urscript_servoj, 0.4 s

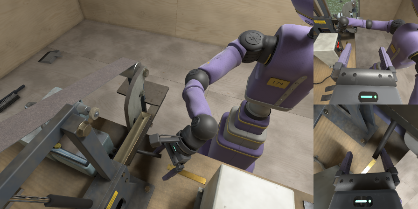R joints 77 40 -55 72 -149 90 64, 530 -315 135, 45 -46 -77, -72 -70 0, 68. L joints 77 44 -21 86 -41 90 -41, 349 121 369, -15 -98 -15, -99 16 -4, 68. Torso joints 311. Camera 705 -242 649, -57 -26 -78, -39 92 -3
servoj([1.3524, 0.6913, -0.9534, 1.2517, -2.6044, 1.5772, 1.1238]) # right
rq_move(0) # right
servoj([1.3353, 0.7766, -0.3648, 1.5061, -0.7193, 1.5762, -0.7096]) # left
rq_move(0) # left
set_torso([0.311])

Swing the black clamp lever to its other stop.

servoj([1.4250, 0.5949, -1.0136, 1.0555, -2.6012, 1.4874, 1.0891]) # right
rq_move(1) # right
servoj([1.3408, 0.7697, -0.3700, 1.4873, -0.7237, 1.5839, -0.7167]) # left
